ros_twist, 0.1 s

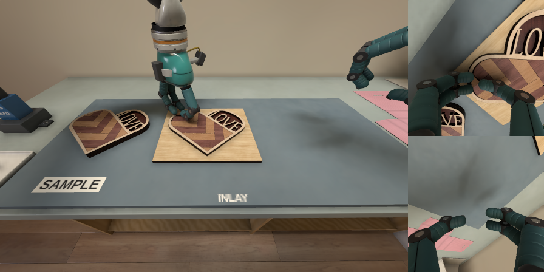R 424 -312 120, 33 -5 -94, 69 69 21, 31, tips 0 -25 130, 12 23 131, -12 23 131. L 476 59 29, 2 1 -100, -72 -69 -2, 7, tips 0 13 130, 12 -12 131, -12 -12 131. Base. Head 0 45. Camera 189 0 238, 71 0 -71, 0 -100 0

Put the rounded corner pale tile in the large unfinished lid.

right_twist: {linear: {x: 0.000, y: 0.000, z: 0.000}, angular: {x: 0.00, y: 0.00, z: 0.00}}
right_gripper: {position: 0.031}
right_thumb: {thumb_x: 0.000, thumb_y: 0.000, thumb_z: 0.000}
right_index: {index_x: 0.000, index_y: 0.000, index_z: 0.000}
right_middle: {middle_x: 0.000, middle_y: 0.000, middle_z: 0.000}
left_twist: {linear: {x: 0.000, y: 0.000, z: 0.000}, angular: {x: 0.00, y: 0.00, z: 0.00}}
left_gripper: {position: 0.000}
left_thumb: {thumb_x: 0.000, thumb_y: 0.012, thumb_z: 0.010}
left_index: {index_x: 0.000, index_y: -0.018, index_z: 0.017}
left_middle: {middle_x: 0.000, middle_y: -0.011, middle_z: 0.006}
cmd_vel: {linear: {x: 0.000, y: 0.000}, angular: {z: 0.00}}
head: {pan: 0.00, tilt: 0.00}
